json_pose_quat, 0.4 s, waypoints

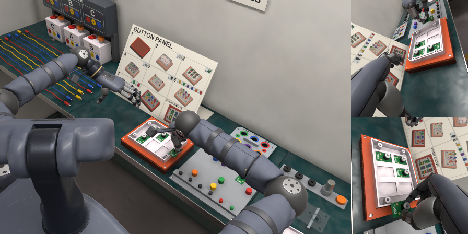R 539 40 925, 3 -9 -100, 74 67 -3, 6, tips 15 32 124, 15 61 125, 7 44 69, -10 41 61, -22 40 55. L 595 330 932, 5 -17 -98, -28 94 -17, 96, tips 16 33 110, 21 -126 110, 4 -127 112, -12 -128 108, -30 -122 87. Camera -136 -293 1724, 67 34 -66, 51 -86 6
{"right": {"position": [0.539, 0.040, 0.925], "rotation": [0.034, 0.405, 0.913, -0.034], "gripper": 0.006, "thumb": [0.015, 0.032, 0.124], "index": [0.015, 0.061, 0.125], "middle": [0.007, 0.044, 0.069], "ring": [-0.010, 0.041, 0.061], "little": [-0.022, 0.040, 0.055]}, "left": {"position": [0.595, 0.330, 0.932], "rotation": [0.011, -0.143, 0.986, -0.086], "gripper": 0.096, "thumb": [0.016, 0.033, 0.110], "index": [0.021, -0.126, 0.110], "middle": [0.004, -0.127, 0.112], "ring": [-0.012, -0.128, 0.108], "little": [-0.030, -0.122, 0.087]}}

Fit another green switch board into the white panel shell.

{"right": {"position": [0.545, 0.123, 0.918], "rotation": [0.047, 0.405, 0.912, -0.041], "gripper": 0.000, "thumb": [0.015, 0.035, 0.123], "index": [0.015, 0.059, 0.124], "middle": [0.006, 0.044, 0.070], "little": [-0.021, 0.040, 0.055]}, "left": {"rotation": [0.011, -0.143, 0.986, -0.087]}}
